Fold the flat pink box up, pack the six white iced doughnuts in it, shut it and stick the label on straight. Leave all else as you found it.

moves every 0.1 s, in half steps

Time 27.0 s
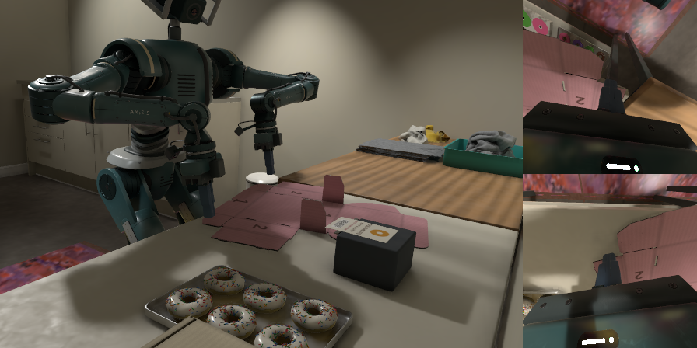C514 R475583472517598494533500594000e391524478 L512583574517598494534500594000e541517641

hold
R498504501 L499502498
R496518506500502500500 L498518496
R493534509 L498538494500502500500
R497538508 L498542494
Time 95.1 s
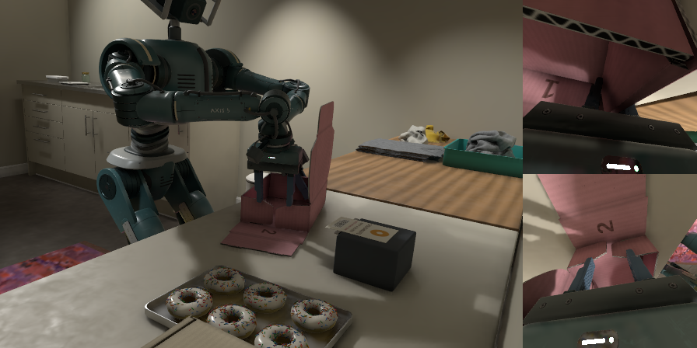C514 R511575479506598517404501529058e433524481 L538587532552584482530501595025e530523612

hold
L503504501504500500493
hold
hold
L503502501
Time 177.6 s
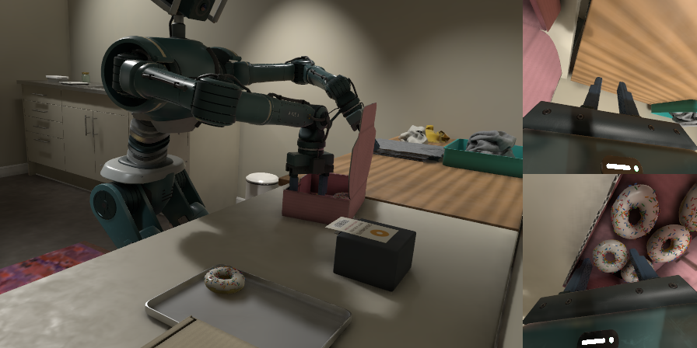C514 R533583509501600497593500538068e478519459 L590558570558580484527499596028e537503650

R498418494
R488418470500504500500
R475430439500506500503
R460456409501508502500
R452482390501510502500
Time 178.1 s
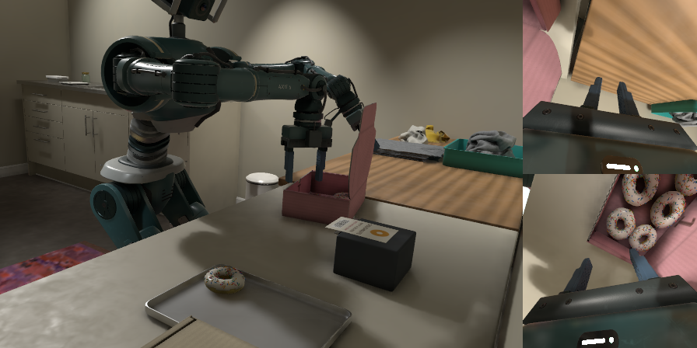C514 R527566494501600497594500533068e470510450 L590558570558580484528499596028e537503650

R446498382500512500500e403496445
R446502382500512500504e401498450
R444506382500512500500e403500460
R444510382500514500500e407502470
R444514382500514500500
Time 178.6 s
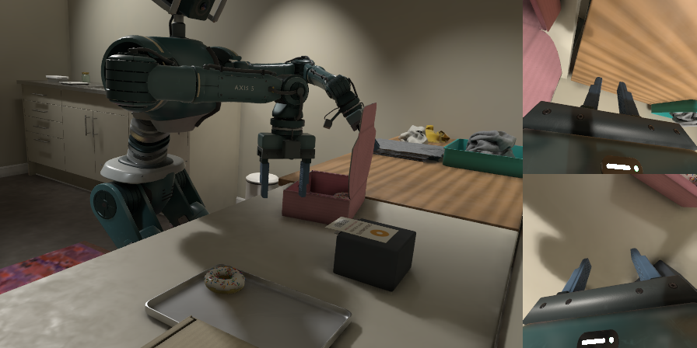C514 R513567462501600497598499522072e444510438 L590558570558580484528499596028e537503650

R444516382500512500503
R444518382500512500500
R445518384498512501500
R445520384498512501500
R447518383500512500500
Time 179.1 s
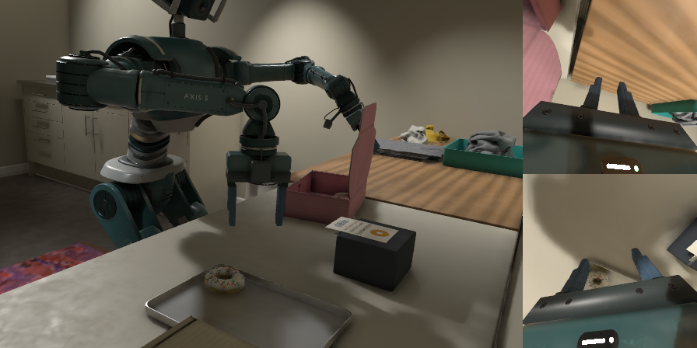C514 R499572431501600497599500511075e424512435 L590558570558580484528499596028e537503650

R445518384500512500500
R449516389498512501500
R459514407498510501500e485496500
R469508431
R485504463
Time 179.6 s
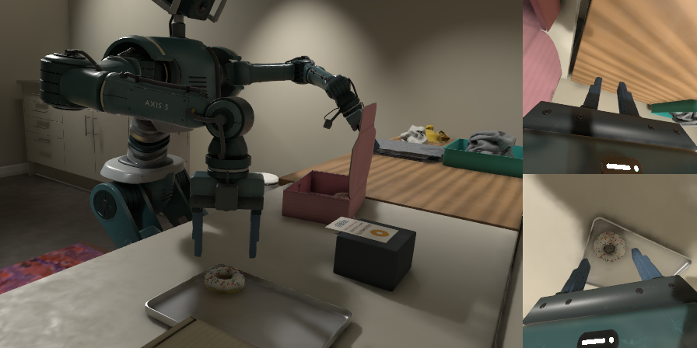C514 R488575407500600497600500504075e418512436 L590558570558580484527499596028e537503650

R495502487500502500500
hold
hold
hold
hold
R502514504499480498500
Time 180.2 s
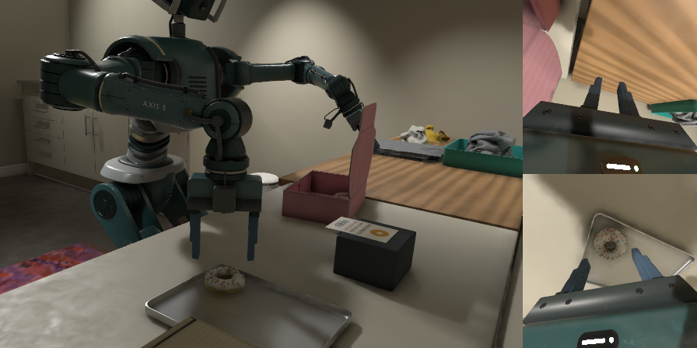C514 R488576407500600497600500504075e418512436 L590558570558580484527499596028e538503650

R503530507499464498500
R501542508498462501500
R502542506498472501500
R502540504500484500500
R500534500500494500495
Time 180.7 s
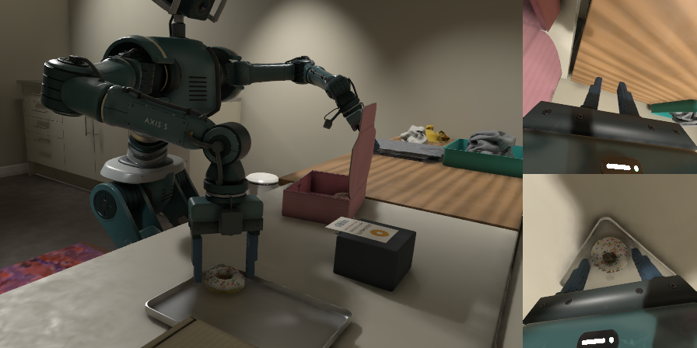C514 R488586408501600497596500529075e418514436 L590558570558580484528499596028e538503650

R500524500
R500512500500502500483
R499504498
R501502497
R501500497500500500497
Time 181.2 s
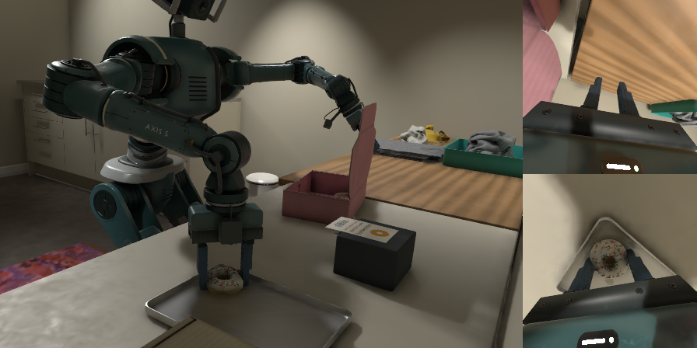C514 R488589408501600497596500529055e419515436 L590558570558580484527499596028e538503650

hold
hold
R500474500
R502448506
R516432532502498499500
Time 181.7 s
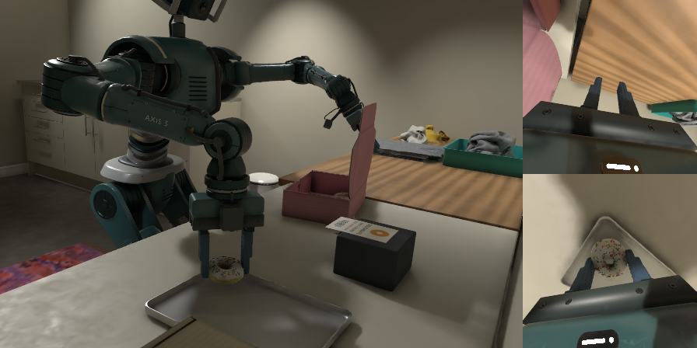C514 R489581409501600496596500528055e418514436 L590558570558580484527499596028e538503650

R533436562502498499503
R547446591500498500500e518486497
R553460610501496502500e532486498
R555468620501496502497e547490498
R555474622503498501500e554494499
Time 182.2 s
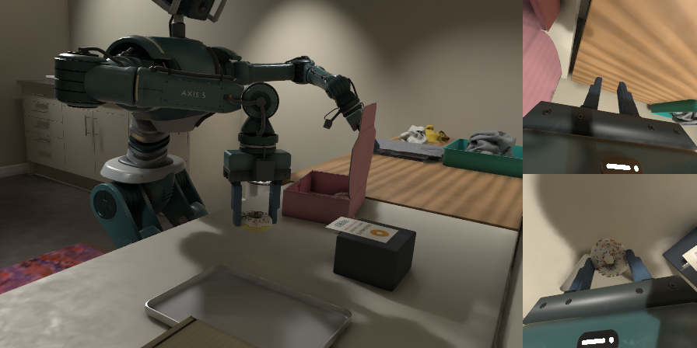C514 R501569435501600497595500531055e424510435 L590558570558580484527499596028e538503650

R554478623503498501500e562496502
R554480623503496501500e570494506
R552484624
R554488623502498499500
R554492623503498501500
